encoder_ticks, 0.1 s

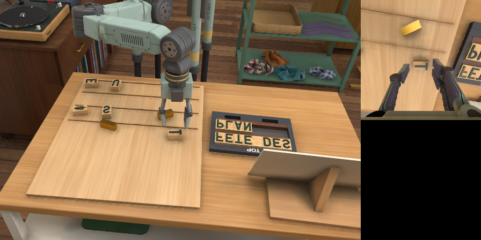R joints 17 101 -82 91 -79 98 -129, 700 260 74, -1 0 -100, -39 92 0, 54. Torso joints 616. Base. Camera 1446 511 728, -73 -23 -64, -33 94 3
2247,3192,1114,3079,1149,3163,585,54,616,0,0,2048

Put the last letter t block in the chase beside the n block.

2248,3187,1109,3082,1144,3157,587,54,616,0,0,2048
